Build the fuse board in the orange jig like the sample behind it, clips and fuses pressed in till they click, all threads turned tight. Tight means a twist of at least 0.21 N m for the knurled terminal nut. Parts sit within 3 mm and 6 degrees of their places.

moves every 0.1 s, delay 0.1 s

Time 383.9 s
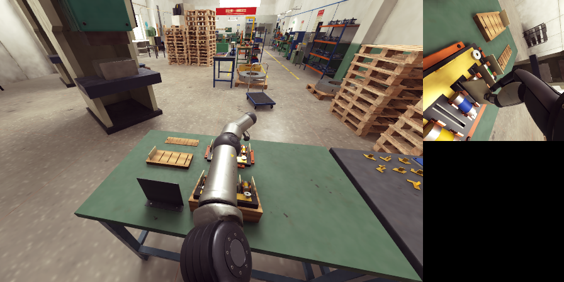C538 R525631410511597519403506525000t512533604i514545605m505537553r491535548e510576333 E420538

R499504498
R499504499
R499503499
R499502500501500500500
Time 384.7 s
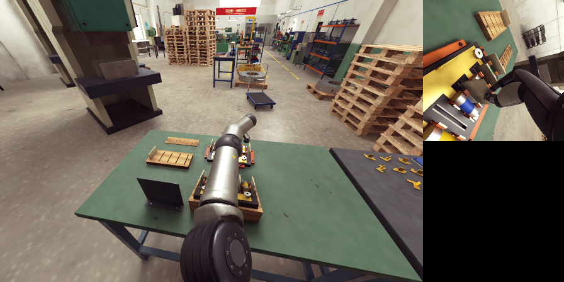C538 R525634410510597521403504524000t513533604i514545605m505537553r491535548e512577333 E420538

R503502493
hold
hold
hold
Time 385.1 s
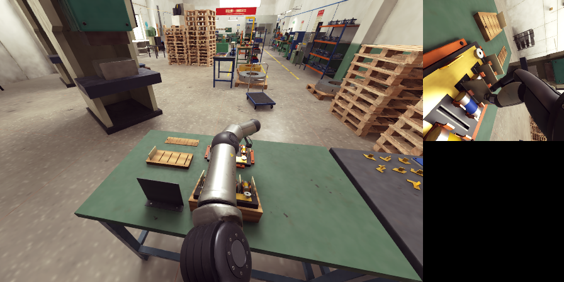C538 R526635409503596529403495525000t512533604i514545605m505537553r491535548e509574334 E420538

hold
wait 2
R498499499
hold
hold
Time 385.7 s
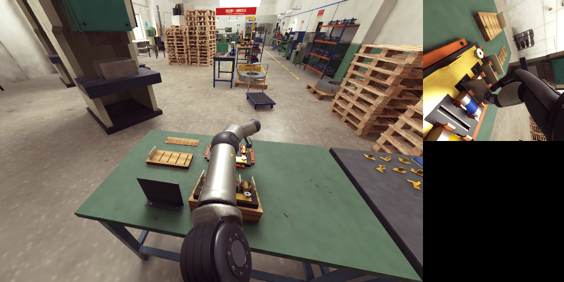C538 R526635409503596529403495525000t513533604i514545605m505537553r491535548e509574334 E420538

hold
R499501498
R499504498
R499506498
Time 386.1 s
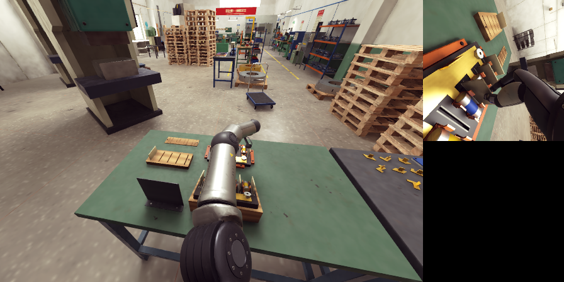C538 R526635409503596529403495525000t512533604i514545605m505537553r491535548e509574334 E420538

R499506498
R499504498
hold
hold
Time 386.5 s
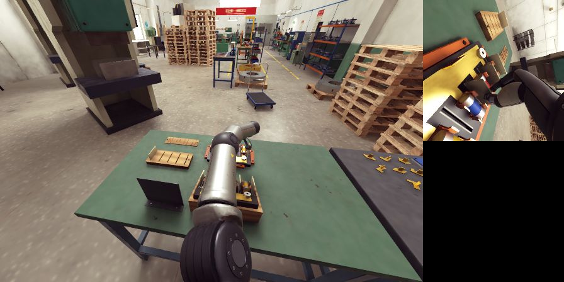C538 R526637409503596529403495525000t512533604i514545605m505537553r491535548e509575334 E420538

hold
R499499499t502506498i501494498r500501500
Rt500502499i500498499
R499498499t500499500i500501500r500499500
R499496499t500498500i500502500r500499500
R499483499t500497500i500503500
R496470498t500496500i499504500
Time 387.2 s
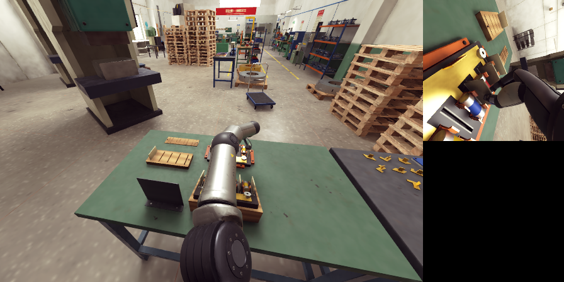C538 R526637409503596529403495525000t512531604i514546606m505537553r491535548e509575334 E420538

R482464497t500493500i499509500m500500502r500499503
R464468495500500501500m500499506r500499505
R447478494499500501500
R437487493498500501500m500500502r500500504e455474493
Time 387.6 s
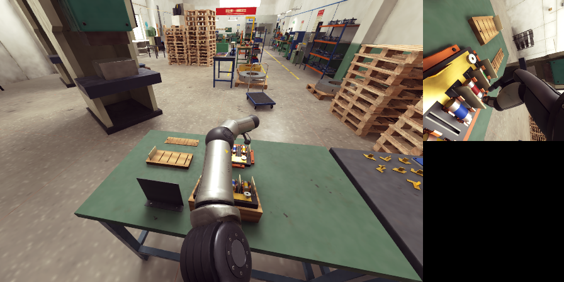C538 R521627408503596529403495525008t512525604i513554605m506537556r491534550e502568333 E420538

R432493492m500500502r500500503e454479492
R431496492497500500500
R430496492
R431496492497500501500m500500502r500500501
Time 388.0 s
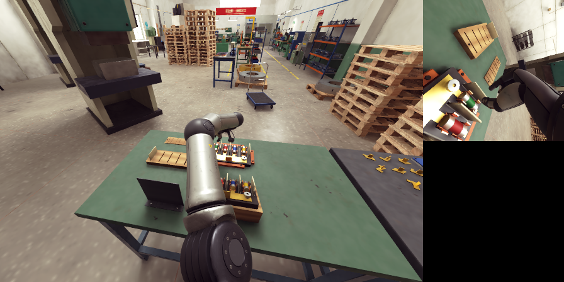C538 R501624406502596528403495525010t512524604i513556606m506536560r491533555e487560331 E420538

R431495492
R432495492498500501500m500500502e466494485
R431495492498500501500e466497484
R432495492498500501500
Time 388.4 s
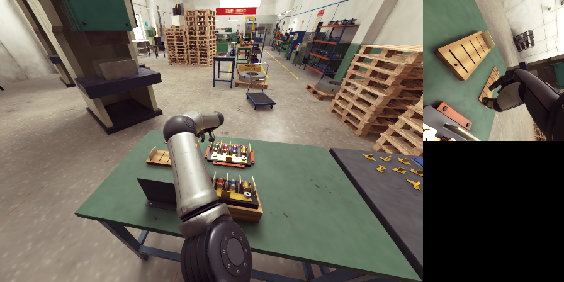C538 R478623404501597525403495526010t512523604i513556606m506536562r491533555e475555325 E420538

R431495492498500500500
R432495492498500500500
R432495492498500501500e475507487
R432495493498500501500e477510488
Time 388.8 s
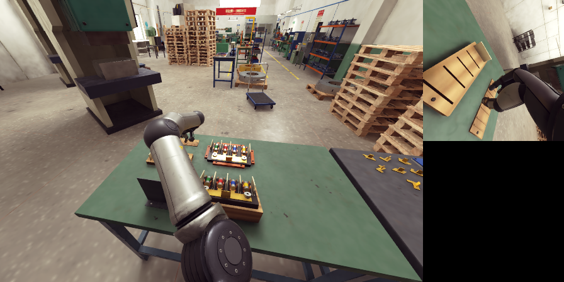C538 R455622402501597523404495526010t512523604i513556606m506536562r491533555e465555320 E420538

R432495492498500501500e478513489
R431495492498500501500e482514491
R432495492498500501500e485518494
R436497493498500501500e489522497
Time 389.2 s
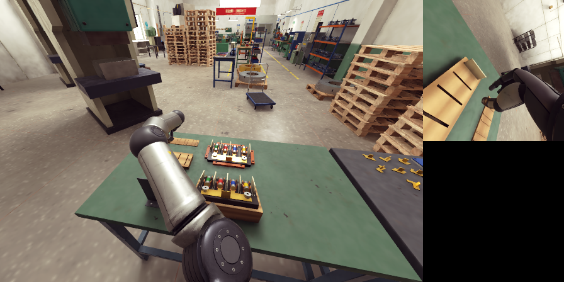C538 R433621400501598520404495526010t512523604i513556606m506536562r491534555e458559316 E420538

R451507494
R469517496
R487517497
hold
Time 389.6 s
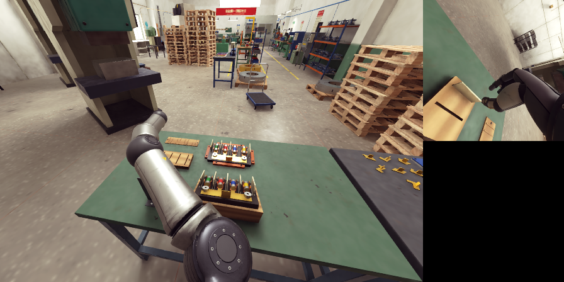C538 R415623398500598518404495526010t512523604i513556606m506536562r491534555e454566316 E420538

R500502499
hold
hold
hold
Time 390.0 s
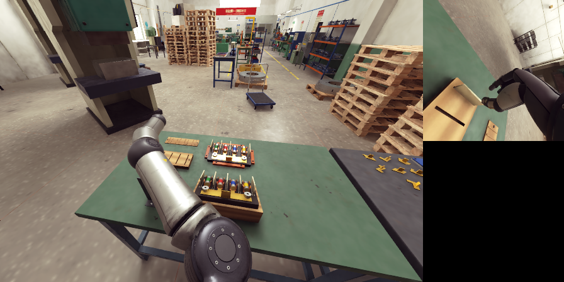C538 R413625398500598518404495526010t512523604i513556606m506536562r491534555e454567316 E420538

R501513498
R501526497
R502534497
R502531498
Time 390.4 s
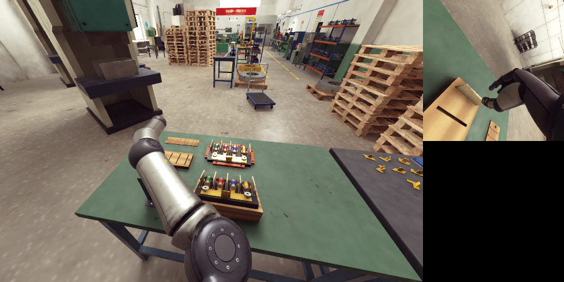C538 R413629398500598518404495526010t512523604i513556606m506536562r491534555e454569316 E420538

R501520499
R501510499
hold
hold
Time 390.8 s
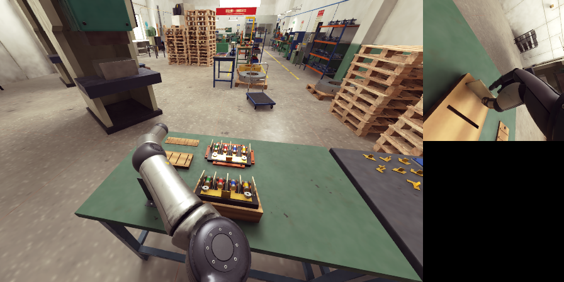C538 R414637398500598518404495526010t512523604i513556606m506536562r491534555e455573317 E420538

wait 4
R501498498
hold
hold
R501499499500499500500
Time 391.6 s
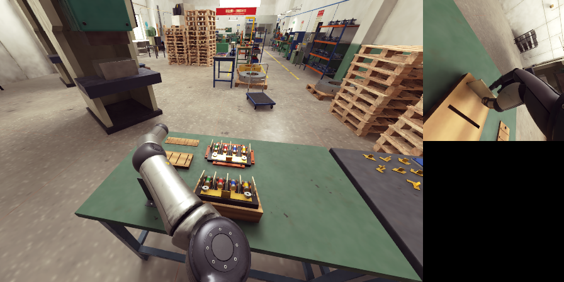C538 R414637398500598518404495526010t512523604i513556606m506536562r491534555e455573317 E420538

hold
hold
Rt500504500i500495500
Ri500494500
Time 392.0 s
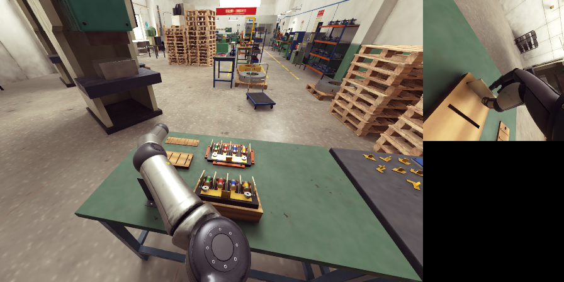C538 R414637398500598518403495525010t512524604i513556606m506536562r491534555e455573317 E420538

Rt500504500i500494500
Rt501504500i501494500
Rt501504500i501494500
Rt500504500i501494499
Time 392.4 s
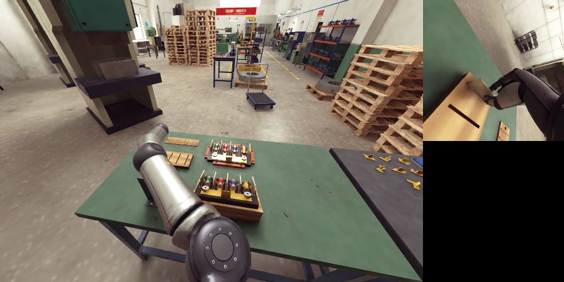C538 R414637398500598518403495525001t513529604i513548606m506536562r491534555e455573318 E420538

Rt500504500i501494499
Rt500502500i500497499
Rt500503499i500496499
Rt501507497i501492497m500500497r500500498
hold
Rt501508497i502491497r500500497
Ri501492497m500500497
Rr500500498
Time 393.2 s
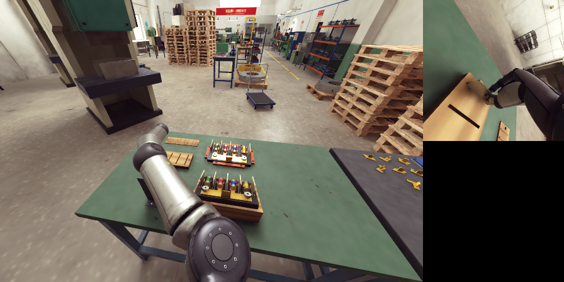C538 R414637398500598518403495525000t513531604i514544605m506536559r491534553e455573318 E420538

Rm500500497r500500498
hold
Rm500500497r500500498
R501492498
R501480498
R500469498m500501499r500501498
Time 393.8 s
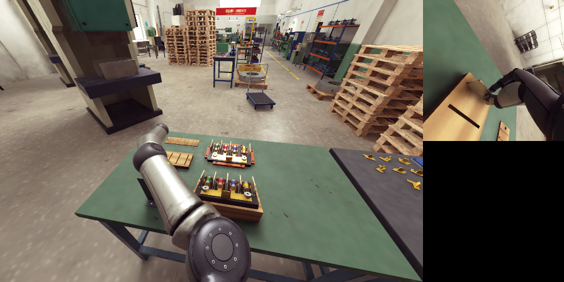C538 R414637398500598518403495526000t513531604i514544605m506536555r491534550e455573317 E420538

R500465498e498485496
R501471499
hold
Rt501508498r500501499
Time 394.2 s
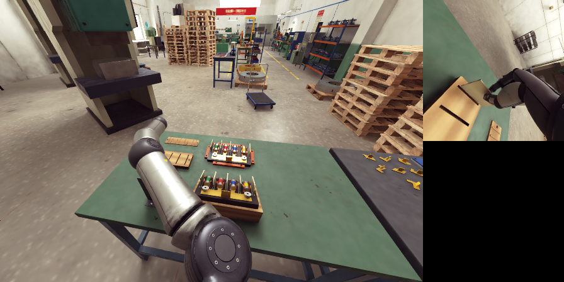C538 R414627397500598518403495525000t513531604i514544605m506537554r491535548e454568316 E420538

R500497499
hold
hold
B497499500
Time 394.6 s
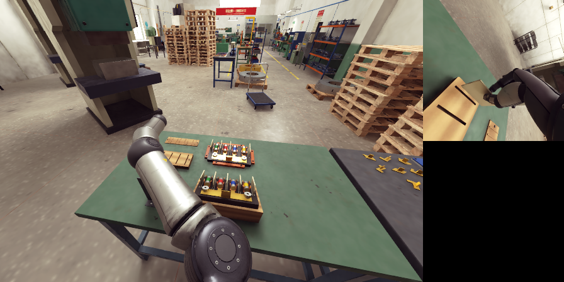C538 R414626398500598518403495526000t513532604i514544605m506537554r491535547e454567316 E420538

B488497500
B475494500
B461491501
B450488501
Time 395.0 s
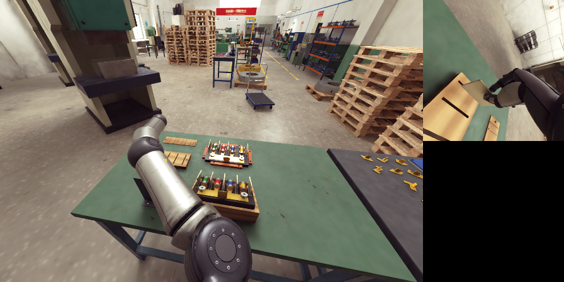C538 R415626398500598518403495525000t513532604i514544605m506537554r491535547e454567316 E420538

B442486500
B438484500
B436484501
B438485501
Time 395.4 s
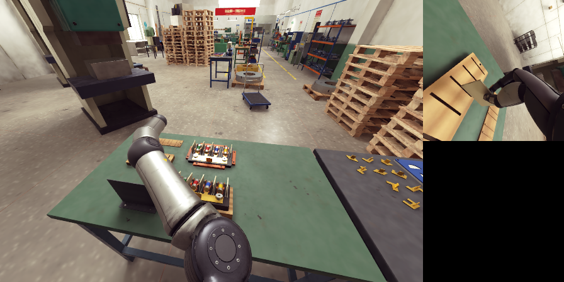C538 R414626398500598518403495526000t513532604i514544605m506537554r491535547e451567316 E420538

B443486500
B451488500
B461490500
B473493500
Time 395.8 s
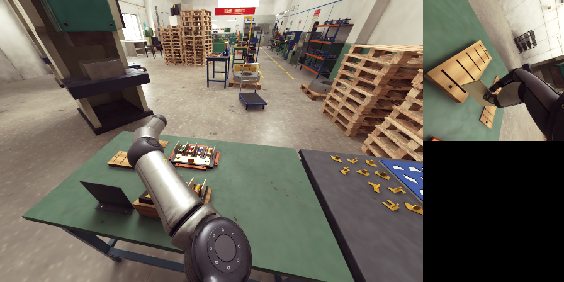C538 R413625398499598518403495525000t513532604i514544605m506537554r491535547e451567316 E420538

B486496500
hold
hold
hold
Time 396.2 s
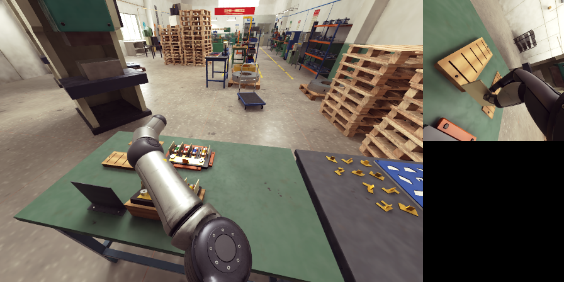C538 R414626397499598518403495525000t513532604i514544605m506537554r491535547e454567316 E420538

hold
hold
R517493500500500499500
R533488501501500498500
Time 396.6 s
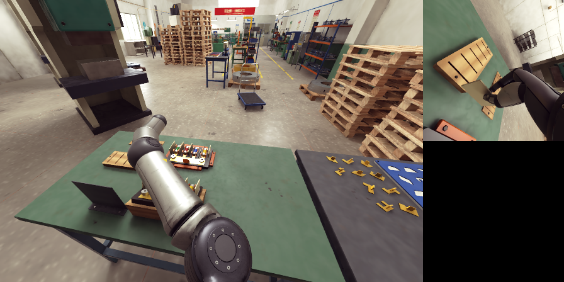C538 R414626398500598518403495525000t513532604i514544605m506537554r491535547e454567316 E420538

R551482502501500497500
R562480503502500497500e511473500
R569482503501500497500e514477502
R571486504501500496500
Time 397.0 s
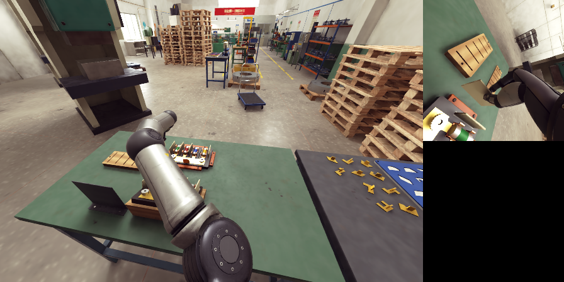C538 R430621399503598520403497525000t513532604i514544605m506537554r491535547e456560316 E420538

R572492504501501496500
R572497504501501495500
R572501503502501496500e521494512
R571504503502500496500e523499515
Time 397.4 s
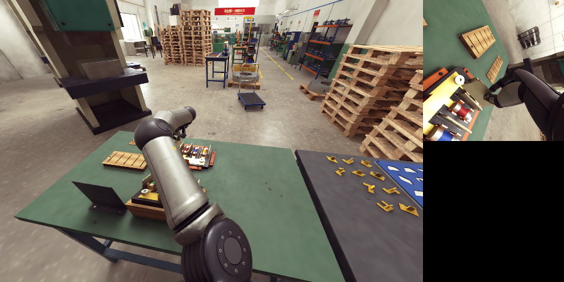C538 R454618401507598521403501526000t513532604i514544605m506537554r491535547e462554318 E420538

R567512503502500496500e524504517
R560521503501500496500e524510518
R542529502
R523530501
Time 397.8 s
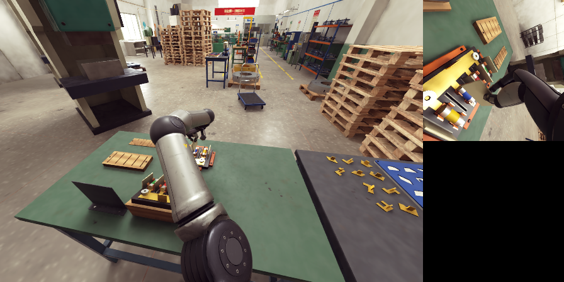C538 R476623402511597522404505526000t513532604i514544605m506537554r491535547e470554322 E420538

R508522500
hold
hold
hold
